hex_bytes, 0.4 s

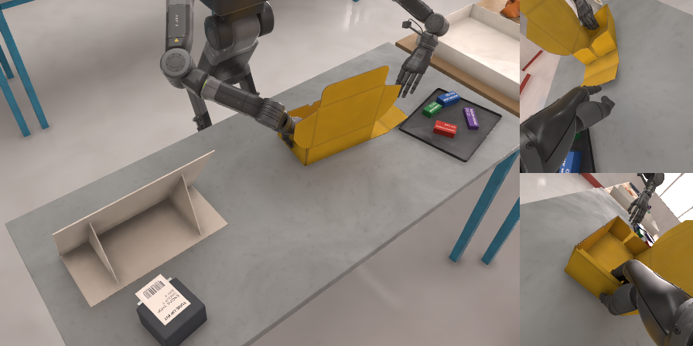R 117 1081 1140, 3 100 2, 81 -3 59, 3, tips 15 40 122, 20 59 125, 4 57 124, -12 55 122, -27 55 109. L 549 1075 1461, 2 100 2, 63 -3 78, 42, tips 35 -78 96, 25 -130 111, 4 -139 114, -16 -134 108, -35 -118 92. Base. Camera 1117, 1 73 68, 100 -1 0

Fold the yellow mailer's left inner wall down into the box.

7FB7FF803800800800FFE8008008008008008008008008008008008008008008006EA6C896181A7FD89D8D88427EE7DA7FC7F27F7800800800800800800800800800800800800
